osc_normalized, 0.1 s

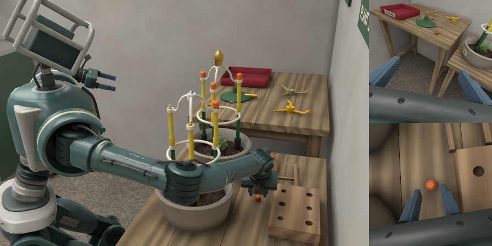R 595 -300 46, 28 39 -88, 80 -60 0, 35. L 320 431 270, 91 -23 -35, -28 -96 -9, 110. Base. Camera -28 -1110 776, 37 83 -42, 90 -43 -4

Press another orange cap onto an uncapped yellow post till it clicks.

[0.015, 0.022, -0.045, 0.000, 0.000, 0.000, 0.43, 0.000, 0.000, 0.000, 0.000, 0.000, 0.000, -1.00, 0.000, 0.000, 0.000]
